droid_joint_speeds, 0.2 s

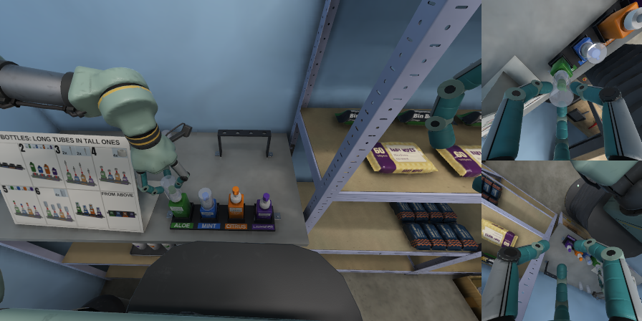R joints -30 130 89 124 -79 130 119, 228 -220 1314, 0 0 -100, -8 100 0, 45, tips 0 -31 147, 26 15 146, -26 15 146. L joints 116 46 -114 132 -106 89 -45, 369 197 1041, 0 0 -100, -16 -99 0, 32, tips 0 24 145, 21 -13 145, -21 -12 145. Torso joints 414. Base. Camera 102 3 1446, 65 2 -76, 4 -100 0

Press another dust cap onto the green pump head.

[0.00, 0.00, 0.00, 0.01, 0.01, 0.00, 0.01, 0.68, 0.000, 0.000, 0.000, 0.000, 0.000, 0.000, 0.000, 0.000, 0.000, -0.10, -0.01, -0.05, 0.01, -0.11, -0.08, 0.07, 0.88, 0.000, 0.000, 0.000, 0.000, 0.000, 0.000, 0.000, 0.000, 0.000, 0.001, 0.000, 0.000, 0.00]
